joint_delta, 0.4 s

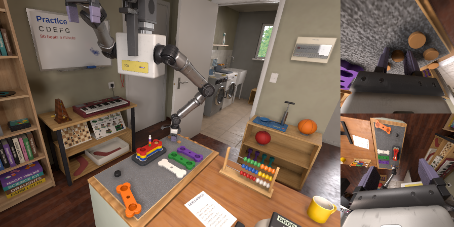R joints 124 -19 -108 21 -50 110 -138, 569 100 818, 0 0 -100, 0 -100 0, 94. L joints -45 40 -40 103 -8 -46 -18, -45 275 26, 1 0 -100, -98 -22 0, 37. Torso joints 719. Base. Camera 1116 670 763, -86 -33 -39, -38 92 6

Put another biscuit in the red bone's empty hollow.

L499500500501499500501490 B500500500
